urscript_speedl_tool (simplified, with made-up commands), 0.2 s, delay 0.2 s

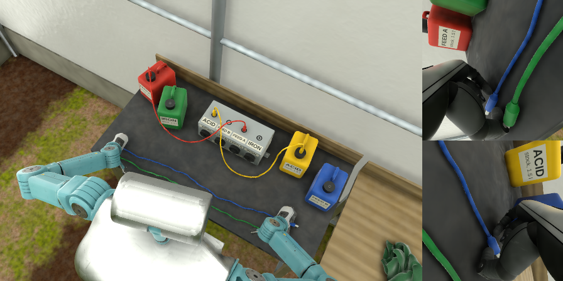R 353 1486 390, 47 87 -18, 36 0 93, 14, tips 17 27 106, 17 68 107, 6 44 74. L -369 1486 722, -45 86 22, -43 0 -90, 14, tips 17 -26 106, 17 -67 107, 6 -43 74. Base. Camera 2305, 2 89 45, 100 -3 0

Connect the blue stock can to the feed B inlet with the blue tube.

right: speedl(in_tool([0.000, 0.000, 0.000, 0.00, 0.00, 0.00]), a=5)
right: rq_move(232)
right: set_thumb([-0.002, 0.028, 0.000])
right: set_index([0.000, -0.027, -0.001])
right: set_middle([0.000, 0.000, 0.000])
left: speedl(in_tool([0.000, 0.000, 0.000, 0.00, 0.00, 0.00]), a=5)
left: rq_move(233)
left: set_thumb([0.000, -0.025, 0.001])
left: set_index([0.005, 0.026, -0.005])
left: set_middle([0.000, 0.000, 0.000])
set_base([0.000, 0.000, 0.00])
